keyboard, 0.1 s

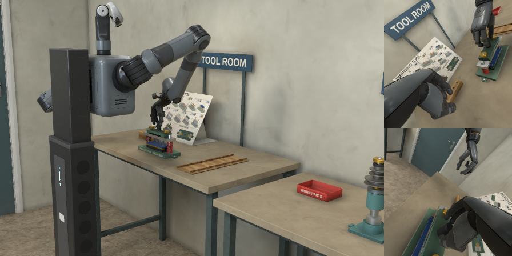R -167 434 2229, 1 100 1, -53 0 85, 36, tips 17 20 123, 26 72 125, 6 73 124, -13 40 67. L -371 377 2445, 0 100 0, -98 0 -21, 18, tips 17 -29 124, 25 -64 125, 6 -64 125, -13 -40 67. Base. Camera 1393, 0 20 98, 100 -1 0

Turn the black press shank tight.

R> s1 q13 L> x1
